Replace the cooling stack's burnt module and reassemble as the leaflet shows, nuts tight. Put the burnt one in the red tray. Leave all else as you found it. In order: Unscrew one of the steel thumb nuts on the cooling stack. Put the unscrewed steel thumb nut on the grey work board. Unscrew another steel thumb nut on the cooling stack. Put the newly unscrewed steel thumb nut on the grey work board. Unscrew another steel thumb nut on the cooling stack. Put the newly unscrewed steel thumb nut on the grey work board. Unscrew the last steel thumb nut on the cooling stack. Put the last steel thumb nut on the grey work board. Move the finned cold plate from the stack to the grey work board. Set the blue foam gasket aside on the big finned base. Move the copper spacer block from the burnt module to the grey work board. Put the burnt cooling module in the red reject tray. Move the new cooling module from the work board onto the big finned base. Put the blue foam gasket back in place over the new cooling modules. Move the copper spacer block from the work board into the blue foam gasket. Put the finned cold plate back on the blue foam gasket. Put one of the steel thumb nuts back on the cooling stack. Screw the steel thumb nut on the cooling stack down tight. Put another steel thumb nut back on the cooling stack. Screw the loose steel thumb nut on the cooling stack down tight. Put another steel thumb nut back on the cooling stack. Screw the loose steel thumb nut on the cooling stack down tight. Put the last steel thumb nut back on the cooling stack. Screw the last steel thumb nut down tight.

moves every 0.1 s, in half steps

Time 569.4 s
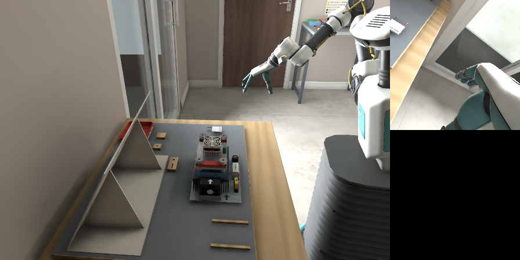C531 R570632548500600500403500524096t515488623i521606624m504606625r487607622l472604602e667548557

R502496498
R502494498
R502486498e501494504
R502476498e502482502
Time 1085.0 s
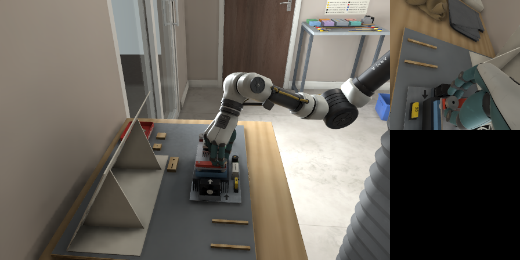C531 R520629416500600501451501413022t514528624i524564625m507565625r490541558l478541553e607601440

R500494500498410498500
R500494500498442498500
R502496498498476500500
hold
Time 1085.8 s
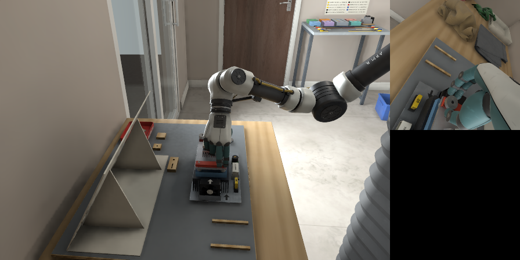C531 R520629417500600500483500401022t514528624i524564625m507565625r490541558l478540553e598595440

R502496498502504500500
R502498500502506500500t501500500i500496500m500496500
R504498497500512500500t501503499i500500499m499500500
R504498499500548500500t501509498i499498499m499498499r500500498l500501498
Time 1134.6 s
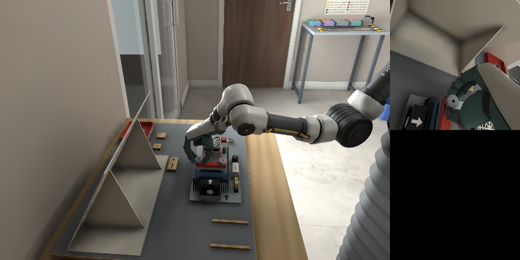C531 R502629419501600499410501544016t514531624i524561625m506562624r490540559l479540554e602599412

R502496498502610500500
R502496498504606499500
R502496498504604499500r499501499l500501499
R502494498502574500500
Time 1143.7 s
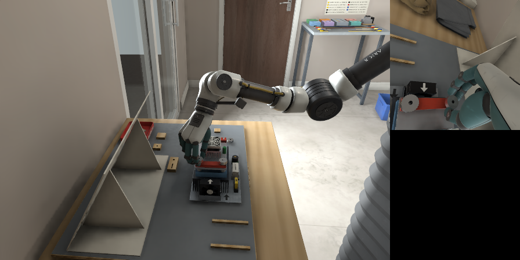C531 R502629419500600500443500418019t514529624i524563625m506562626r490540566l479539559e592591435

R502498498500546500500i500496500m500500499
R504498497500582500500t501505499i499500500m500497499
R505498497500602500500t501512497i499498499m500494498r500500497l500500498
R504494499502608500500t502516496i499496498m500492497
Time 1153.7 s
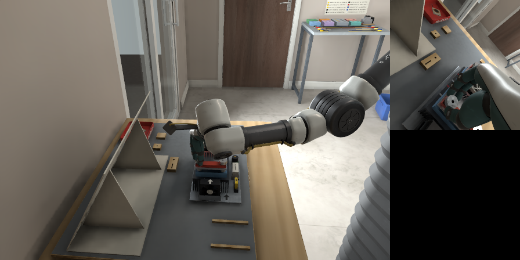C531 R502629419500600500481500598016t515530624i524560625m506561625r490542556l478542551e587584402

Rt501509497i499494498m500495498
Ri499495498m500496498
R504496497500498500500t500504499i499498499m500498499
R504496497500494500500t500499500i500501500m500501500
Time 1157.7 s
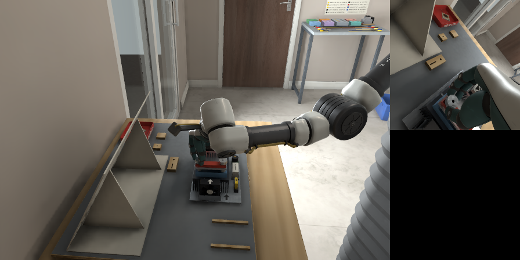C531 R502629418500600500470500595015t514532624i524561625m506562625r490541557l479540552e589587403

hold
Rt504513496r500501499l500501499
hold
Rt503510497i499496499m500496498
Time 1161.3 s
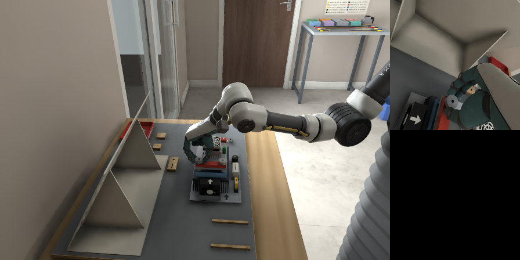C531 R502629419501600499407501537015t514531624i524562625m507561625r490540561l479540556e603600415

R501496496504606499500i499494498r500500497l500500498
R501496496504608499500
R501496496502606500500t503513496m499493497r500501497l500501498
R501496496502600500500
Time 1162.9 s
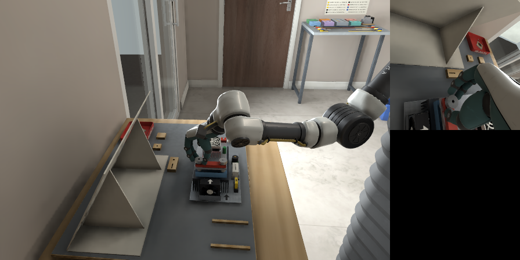C531 R502629418501600500419500558022t514528624i524565625m506564625r490541556l478542551e599597408

R502496500498392500500t501500500i499500500m500502500r500500503l500500503
R502498500498392500500i500501500r500499504l500499503
R502498500498392500500r500499507l501498506
R502496498498390500500l500499503
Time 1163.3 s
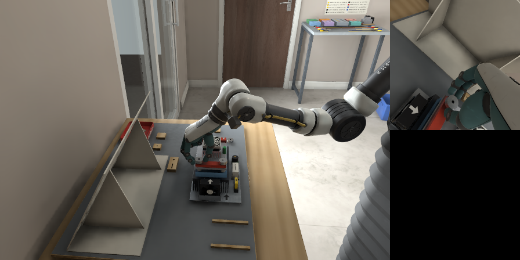C531 R502629419501600501401501484023t515528624i524566625m506566625r490540562l478540556e602601421

R504496497498390500500r500500504l500500503
R504496499498392498500r500500502l500500502
R502496500498396498500r500500502
R502494500498428500500
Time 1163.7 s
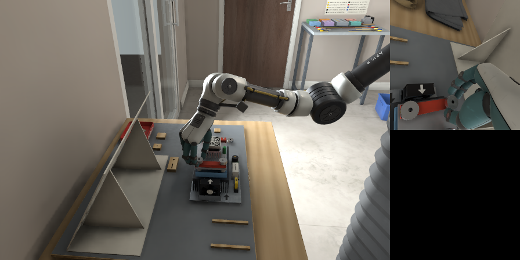C531 R501629419500600501439501421023t515527624i524566625m506566625r490540565l478540558e594593434

R504494499498468500500l500500501
hold
hold
Rl501499501
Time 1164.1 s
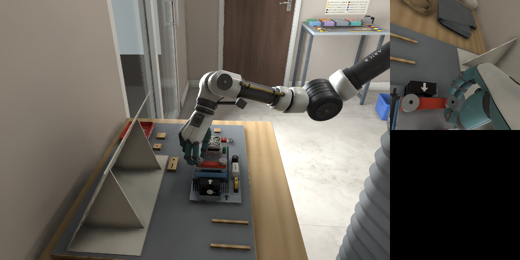C531 R502629418500600500444500417023t515527624i524566625m506566625r490540566l478540559e592591435

hold
Rt500505500i500496500m500495500
R502496498500502498500
R502496498500504498500t500502500i500496500m500495500
R502496498500504500500t500502500i499500500m500499500
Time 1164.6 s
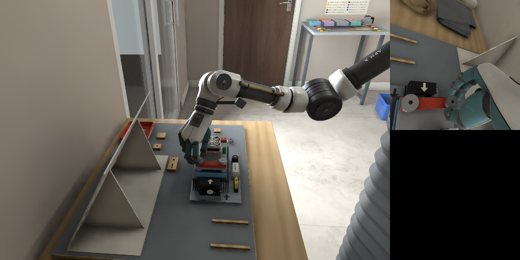C531 R502629419501600500443501418018t515529625i524562625m506562626r490540566l479539560e591591435

R502498498500520500500t501508497i499498499m500498498r500500499l500500499
R502498498502558500500t502514496i499496499m500496498r500500497l500500497
R504498497502592500500t502516495i500494498m500495497l501500497
R503496495500606502500r500500497
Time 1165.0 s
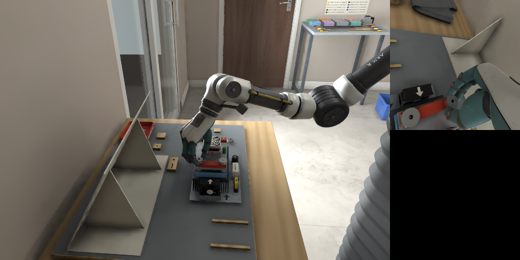C531 R502629419502600500417502444016t515531624i523562625m506562625r490540563l479539557e598597432

R501496496500606502500t502514496i499494498m500494498r500500497l501501497
R501496496502608502500
R501496496502610500500r500500497
R501496496502608500500t503514496r500501497l500500498
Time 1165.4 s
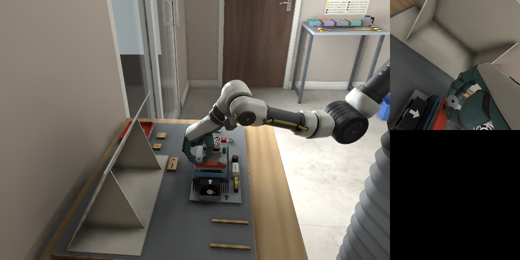C531 R502629419501600499400501508016t514531624i524561625m507562625r490540561l479540555e603601417

R500496498504608499500
R500496498504608501500r500501498l500500498
R502496498504606501500
R502496498502602500500t504514496r499501498l500501499
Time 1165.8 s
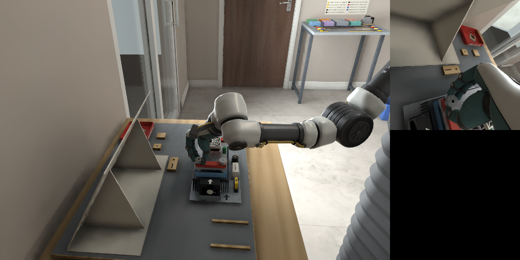C531 R502629419500600500441501581016t514531624i523561625m507562625r490541558l479540552e596593405

R502496498502592500500
R502494498502556500500
R502494498502522500500r500502499l500501499
hold
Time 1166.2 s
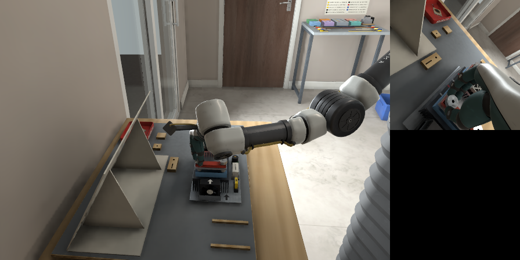C531 R502629418501600500480500598016t515531624i523561625m507562625r490541557l478541552e587584402

hold
R502496500500498500500t502510497i499496499m499495498
R502496498500490500500t500503500i500499500m500499500r500499500
R502496498500458500500t500499500i500501500m500501500
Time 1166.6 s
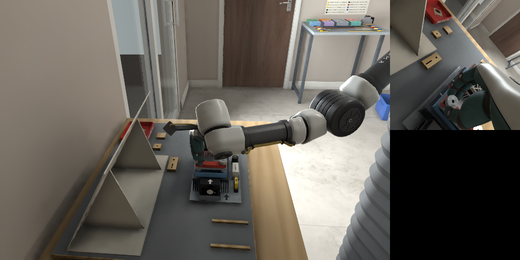C531 R502629418501600500479500598016t515531624i523562625m506562625r490543556l478542551e587584402

R502496498498424500500t500497500i500502500m501503500
R504498499498402500500i500502500
R504496501500394500500
R504496499500394502500
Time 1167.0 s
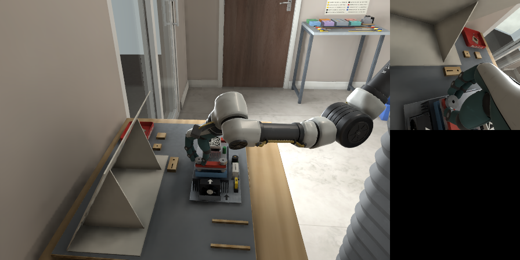C531 R502629418501600500431501572021t515528624i523564625m507565625r490542556l478542551e599596408

R502496500500392502500r500499502l500499502
R502498500498390500500i500501500m499501500r500499504l500499503
R502496500498392500500l501497504
R502496498498392500500i500501500r500499506l501499505
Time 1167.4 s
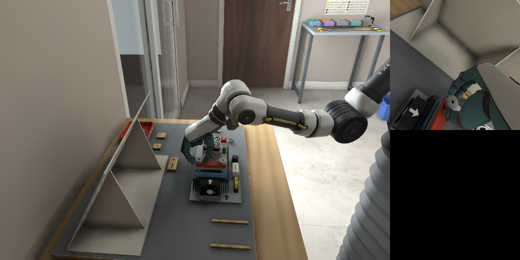C531 R502629419501600501400501493022t515528624i523565625m506566625r490541559l478540554e602601422

R502498498498394498500i500501500
R502496500498392498500r500500504
R502494500498394500500r500500502l500500502
R502494500498426500500r500500502
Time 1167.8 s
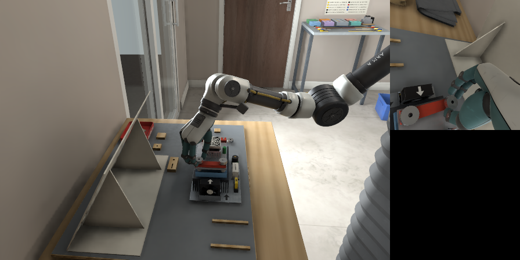C531 R502629418500600501427501432023t515527624i523566625m506566625r490540564l479540557e594593434

hold
R505496497498492498500
hold
hold
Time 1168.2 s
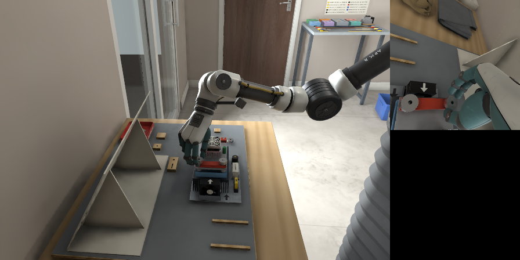C531 R502629418500600500445500417024t515527624i523566625m506566625r490540565l478539559e591591435

R502498500500504498500t500504500i500497500m500496500l500500501
Rt500505500i500496500m500495500
R502498500502504500500i500496500m500495500
R502496498500506500500t500499500i500496500m500495500
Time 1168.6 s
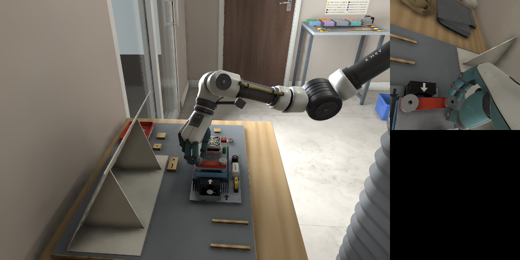C531 R502629419501600500443501418018t515529625i524562625m506563626r490540566l478539560e591591435

R504496497500506500500i500498500m500499500
R502498500500510500500t501513497i499496499m500495498r500500499l501500499
R502498500500532500500t502525492i499492497m500491495r500500497l501500497
R504496499502554502500i499491496m500490495
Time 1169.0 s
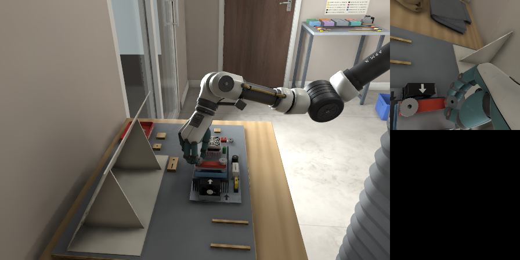C531 R502629419501600500434501425015t515531624i524561625m506561625r490540565l479539559e593593435

R504496497502566502500t502523492i498490496m499489495r500500497
R501496496500570500500t503525490i497488495m499487494r500500497l501500498
R501496496500572500500t505527489i497487495m499486493l501500498
R502496498502572502500t505529488i498486495r500500497l500500498
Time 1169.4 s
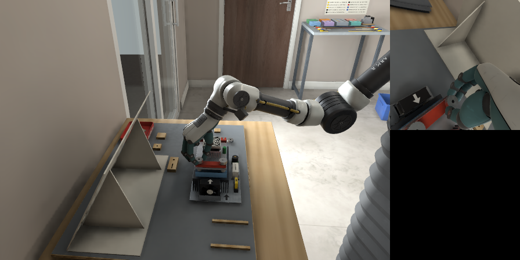C531 R502629419501600500406501465013t514532624i523560625m506561625r490540561l479539555e601599428

R502496498502572502500r500500497l500500498
R502496498502572500500l500500498
R500496498502570500500
R500496498502570500500r500501498l500501498
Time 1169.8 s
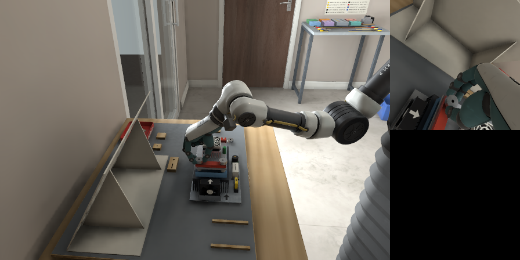C531 R502629419501600500401501516013t514532624i525560625m506560624r491540558l479539553e603601417

R502494498502570500500
R500494498502572500500
R500496498502572502500t506528488r499501499l500501499
R500494498502572502500
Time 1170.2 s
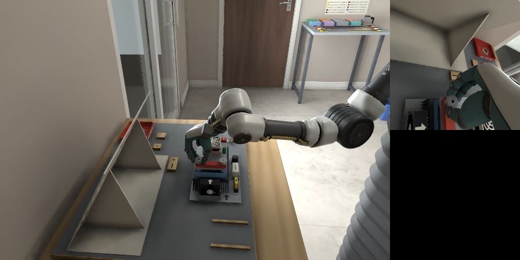C531 R502629419501600500422501562013t514532624i525560625m506560624r490541557l479541552e600597408

R500494498502572500500
R500496498502570500500r500502499l500501500
R500494498500570500500
R502494498500566500500
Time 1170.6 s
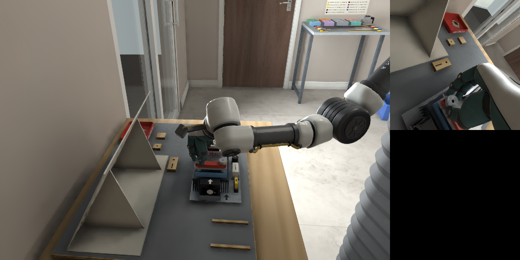C531 R502629418500600500462500593013t514532624i525560625m506560625r490543556l478542551e591589403

R502494500502544500500
hold
hold
hold
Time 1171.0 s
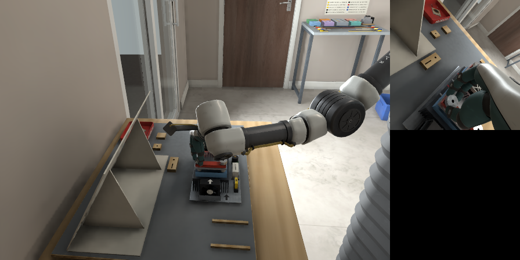C531 R502629418500600501481499598013t514533624i525560625m506560625r490543556l478542551e587584402

Rt507528488i496486494m500487494
Rt506526490i496487495m500488495
Rt503512496i498494498m500495498
R500496498500498500500t499500500i501500500m499500500
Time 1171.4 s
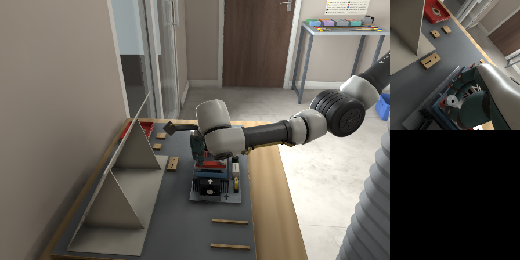C531 R502629418500600501481500598014t515532624i524561625m506561625r490543556l478542551e587584402

Rt499498500i501502500m500502500
R502496498500496500500t500496500i501504500m500504500
R502496498498470500500
R502498498498432498500
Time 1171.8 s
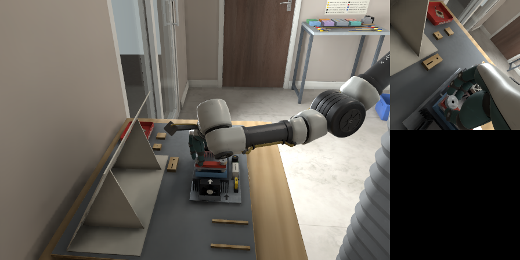C531 R501629418500600500477500597020t514529624i525563625m506564625r490543556l478542551e589586402

R504498499500406500500
R506496501500398500500r500499502l500499501
R506496501500396500500i499501500r500498506l501498505
R502496500498392500500m500501500r500499504l500499503
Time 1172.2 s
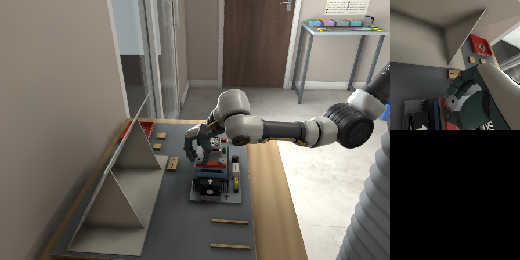C531 R502629419501600500416501555023t514527624i525565625m506565625r490542558l478541553e600598410

R500496498498392500500r500497504l501498505
R502496498498390500500r500499505l500499504
R504498497498392500500
R502496498498390500500
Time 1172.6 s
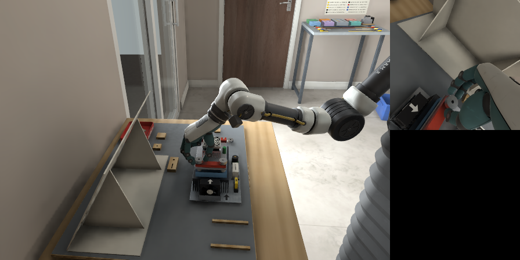C531 R502629419501600501402501480023t514527624i524566625m506566625r490540564l478539558e602600424

R502496498498392500500i499500500r500500502l501500501
R502496500496394499500
R504494499496416499500
R502492498496456501500
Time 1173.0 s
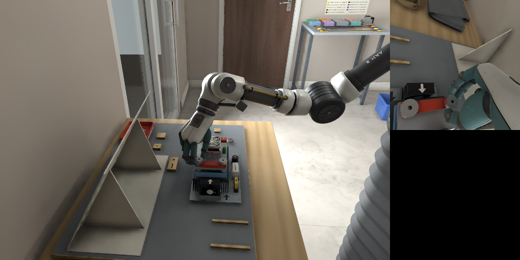C531 R502629419500600501435501424024t514527624i523566625m506566625r490540566l479539559e592592435

hold
hold
hold
hold
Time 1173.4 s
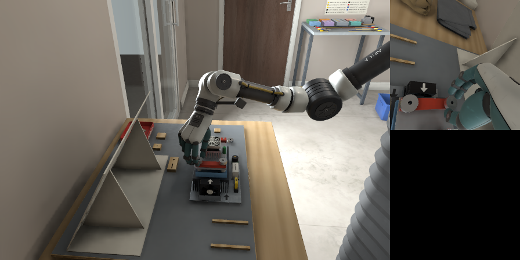C531 R502629418500600500444500417024t514527624i523566625m506566625r490540566l479539559e591591435

hold
Rt501505500i500495500m500496500
R504498499502504500500t501510500i500491500
R504496499502506500500t500504500i500496500m500495500
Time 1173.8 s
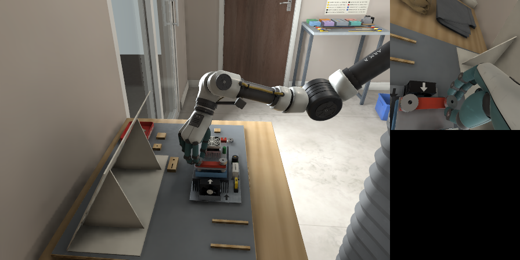C531 R502629419500600500443500418018t515530624i524563625m506563625r490540566l479539559e591591435

R504496497t500498500i500501500m500495500
R502498498500504500500t501507498i499496499m500498499
R502498498500510500500t502519494i499490497m500494497r500501498l500500498
R504496499500532500500t503521494i499489497m500494497r500500497
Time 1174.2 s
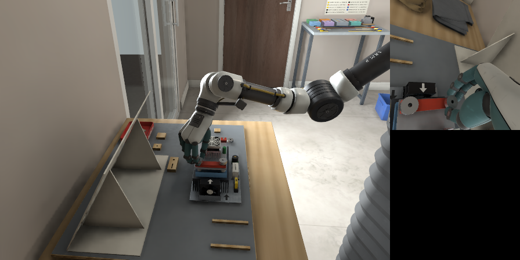C531 R502629419501600500439501420015t514530624i524561626m506561625r490540566l479539559e592592435

R504496497500554500500t503522493i498489497m500493497l501500497
R502496498500568500500t504524492i497487496m500491496r500500497
R501496496500572500500t505527490i497486495m500489495r500500497l501501498
R501496496502570502500t505529488i497484494m499488494r500500497l500500498
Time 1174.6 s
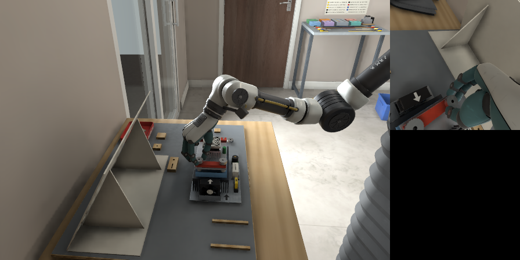C531 R502629419501600500408501460013t514532624i524561626m506561625r490540561l479540555e599598430

R501496496502570502500t505531487i497484493m499487494r500500497l500500498
R502496498502572500500l500500498
R500496498502572500500t506530487m500488494r500501497l500501498
R500496498502570500500
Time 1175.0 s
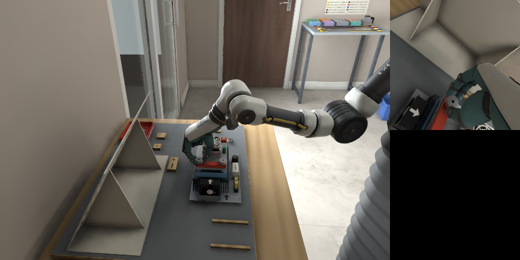C531 R502629418501600500400501503012t512532624i525559625m505560625r491540559l479540553e603601420

R502496498502570502500
R502496498502572502500t508530487r499501499l500501499
R500496500502572500500
R500496500502572500500
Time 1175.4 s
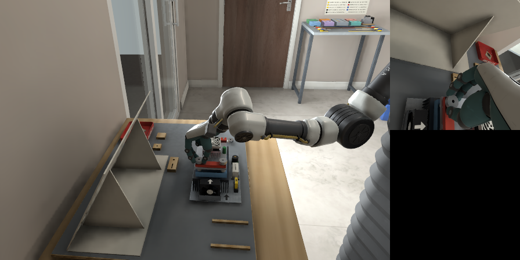C531 R502629418501600500418501557012t512533624i525559625m506561625r490541557l478541552e601599410

R502496500502572500500t510530487m500487494r500501499l500501499
R502496500502570500500
R502496500502572500500
R502496500502572500500
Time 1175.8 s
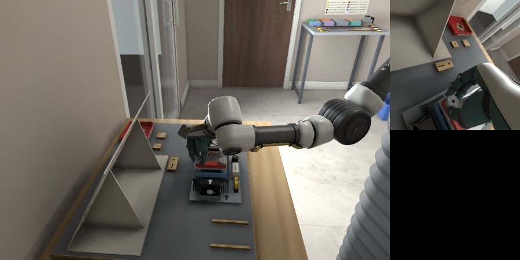C531 R502629418501600500451500587012t511533624i525559625m506561625r490542556l478542551e594591404

R502494500500566500500t512530487i496485494r500501499
R502494500500542500500t512527489i496486495m499488494
R502494500500518500500t510529487i496485494m499487494
Rt509530487i496484494
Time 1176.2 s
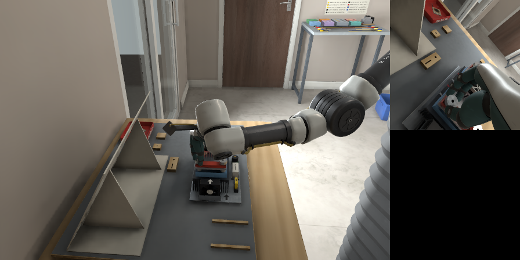C531 R502629418501600500481500598013t515533624i525560625m505560624r490543556l478542551e587584402

Ri496483493
Rt506523491i497487495m500491496
R502496500500498500500t502508498i499495499m500497499
Rt500499500i500501500m500501500
R502496500500498500500t500497500i500503500m500503500
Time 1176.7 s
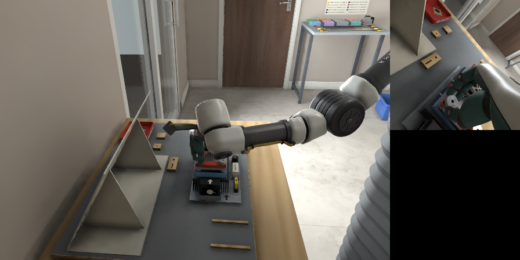C531 R502629419501600500480500598016t514530625i525562626m505561625r490543556l478542551e587584402

R502496500500492500500t501496500i500505500m500505500
R502498498500458500500
R504498497500424500500m500501500
R506498499500404500500r500499502l500499501
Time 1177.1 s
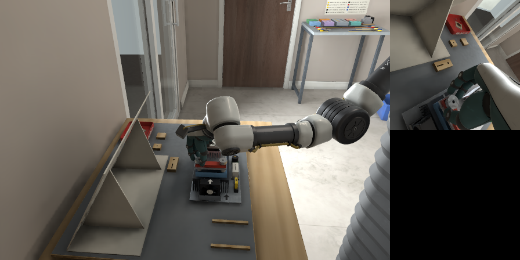C531 R502629418501600500446501584023t515527624i525566626m505565625r490543556l478542551e593591404

R504496499498396500500m501500500r500498506l501498505
R502496500498392500500i499500500r500499504l500498503
R502496498498392502500r500499507l501498505
R502496498498392502500l500500503
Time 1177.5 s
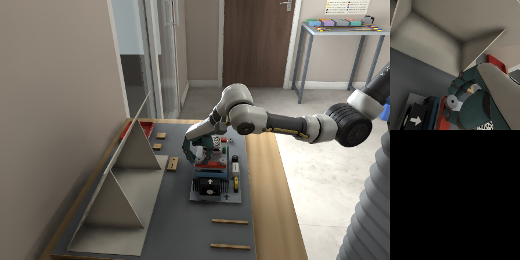C531 R502629419501600501402501522023t515527624i524566626m506565625r490541562l479539556e602600414

R502496498498392500500r500499505l500500503
R502496498498392500500l500500502
R502496498498392498500l501499502
R502496498498392498500l500500501
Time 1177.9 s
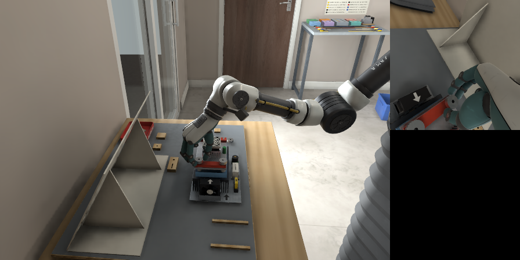C531 R502629419501600502415501447023t515527624i524566626m506565625r490540566l479539559e600598429

R502494498496394499500l500500501
R502494498496426501500
hold
R505496497498492498500
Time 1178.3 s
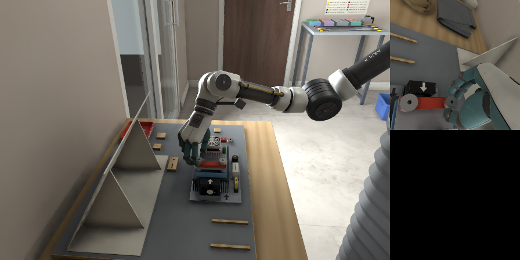C531 R501629418500600500444500417024t515527624i524566626m506565625r490540566l478539559e591591435

hold
hold
R502498500500504500500t500504500i500495500m500497501
Rt500506500i500494500m500496501
